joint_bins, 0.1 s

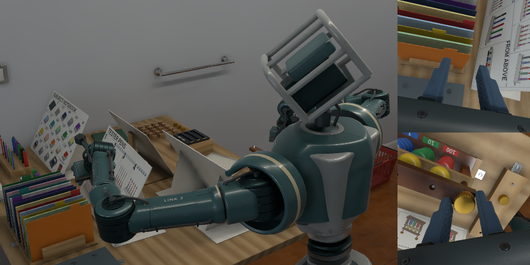R joints 83 84 -93 103 -93 81 -91, 388 -453 180, 0 0 -100, -94 -35 0, 31. L joints 80 51 -78 89 67 -52 -155, 651 243 290, 68 -23 -70, -31 -95 1, 35. Torso joints 492. Base. Camera -472 1038 994, 60 -70 -38, -76 -65 -1

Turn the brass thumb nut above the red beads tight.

127 127 130 128 128 129 95 72 128 128 128 128 128 128 128 80 128 128 128 128
